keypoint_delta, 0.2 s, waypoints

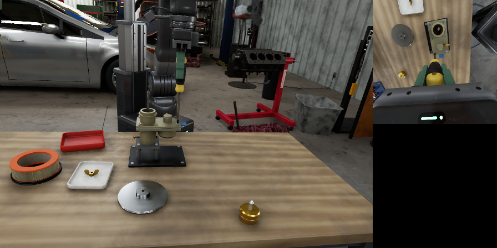R -10 150 729, 0 100 -1, -5 1 100, 32. Base. Camera 439, 3 39 92, 100 -7 0

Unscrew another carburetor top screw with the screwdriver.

R499502498514501515489500490 B500500500
